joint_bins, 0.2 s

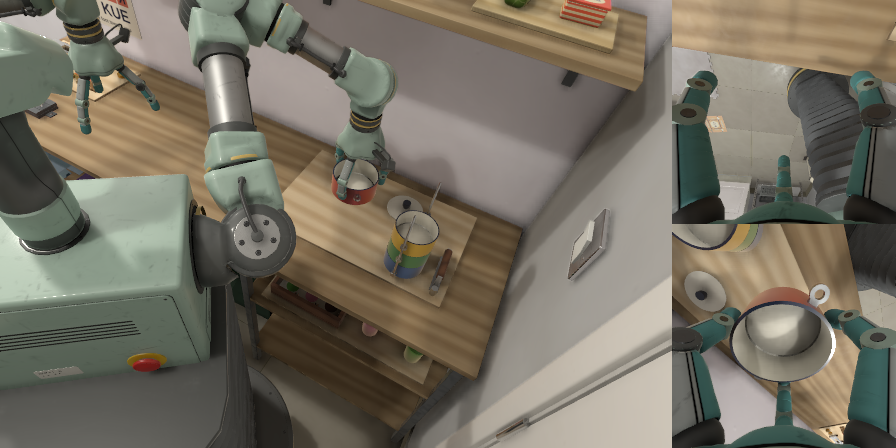R joints 121 -10 106 127 49 77 -32, 316 -435 230, 2 -1 -100, 15 99 0, 95, tips 0 -58 146, 47 27 147, -47 27 146. L joints 111 19 -96 88 -107 112 -58, 506 60 299, 0 0 -100, 0 -100 0, 142, tips 0 82 147, 71 -41 147, -71 -41 147. Torso joints 371. Base. Camera -298 -219 854, 61 -19 -77, -18 -98 10

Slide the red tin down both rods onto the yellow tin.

138 140 107 119 103 140 148 144 128 128 128 128 128 128 128 128 128 128 128 128 128 128 128 128 255 128 128 128 128 128 128 128 128 128 128 128 128 128
